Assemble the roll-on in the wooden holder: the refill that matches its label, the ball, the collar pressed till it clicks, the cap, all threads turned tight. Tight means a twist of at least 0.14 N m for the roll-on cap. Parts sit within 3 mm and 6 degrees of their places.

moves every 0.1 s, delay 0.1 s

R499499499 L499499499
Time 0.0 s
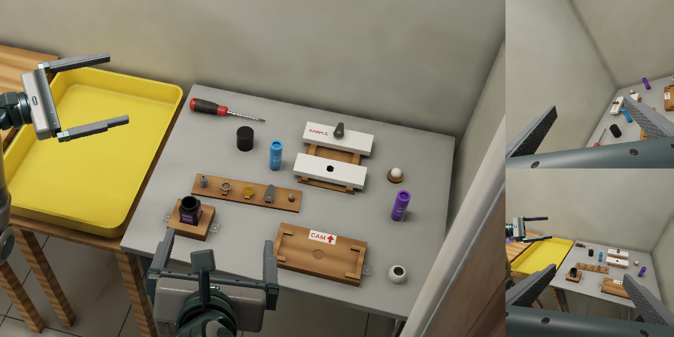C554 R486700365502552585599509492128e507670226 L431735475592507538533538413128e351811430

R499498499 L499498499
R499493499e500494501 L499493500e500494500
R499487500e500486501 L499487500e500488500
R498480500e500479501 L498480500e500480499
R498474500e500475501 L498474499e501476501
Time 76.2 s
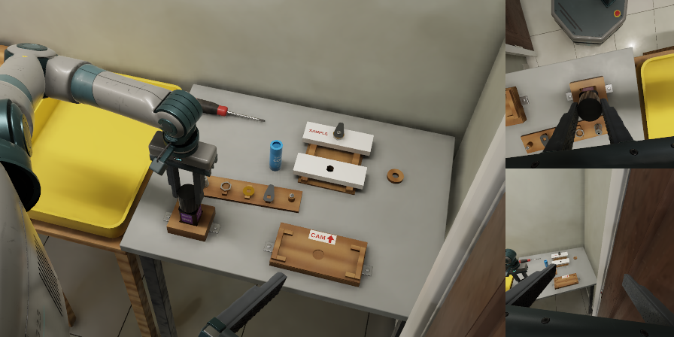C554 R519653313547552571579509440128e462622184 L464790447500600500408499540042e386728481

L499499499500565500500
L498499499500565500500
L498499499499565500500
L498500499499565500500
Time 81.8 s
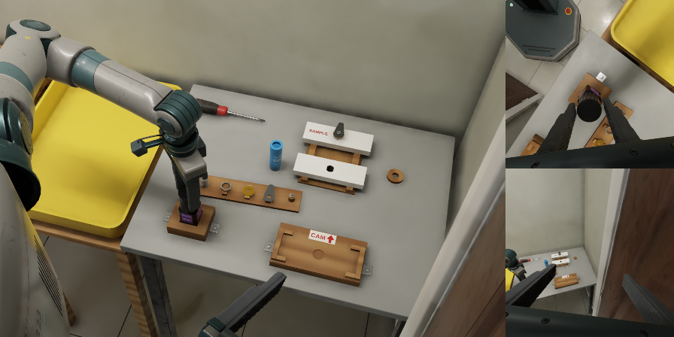C554 R518653313547552571580509440128e462622184 L463791447500600499435500576053e387722485

L499499500501431500500
L500499500501431500500
L499499499501432500500
L499500499500434500500
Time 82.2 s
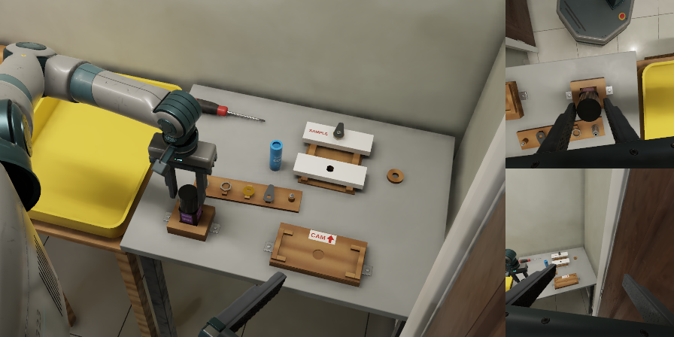C554 R518653313547552571580509440128e462622184 L463791447500600500400500504053e385732479

L499500499500443500500e498522484
L499499500500455500500e500511492
L499499500501472500500
L499499500500486500500
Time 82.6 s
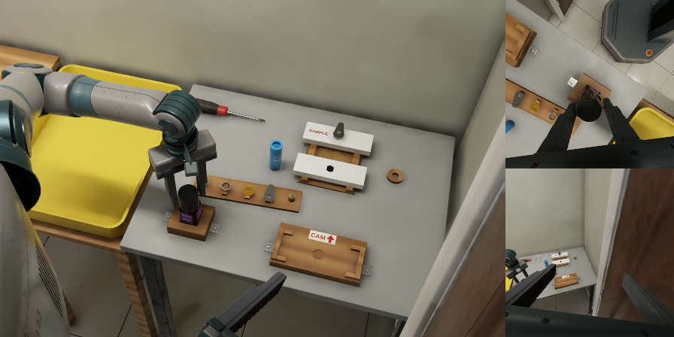C554 R518653313547552571579509440128e462622184 L463791447500600500413500451053e384737475

hold
L499499500500499500483
hold
hold
hold
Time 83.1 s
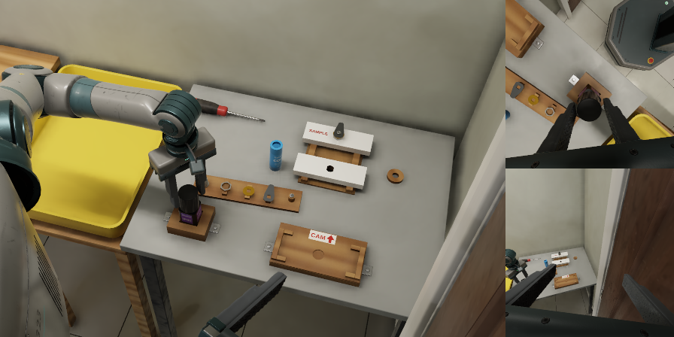C554 R518653313547552571579509440128e462622184 L463791447500600500417500445053e384738474

hold
hold
L499500500500501500500
L499500500500509500500
L499500500500521500500
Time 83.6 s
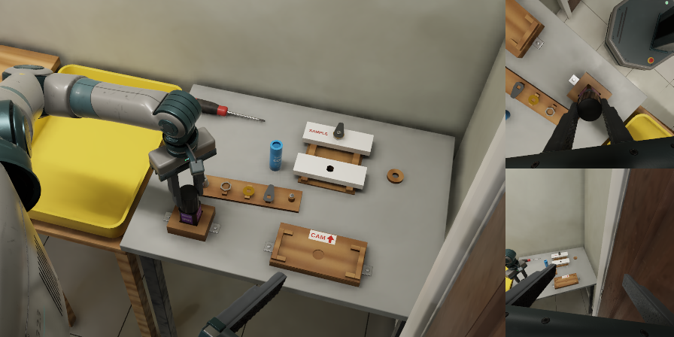C554 R518653313547552571579509440128e462622184 L463791447500600500416500445042e385738475

L499500500500537500500
L499500500500550500500
L499500500500559500500
L499500499500563500500
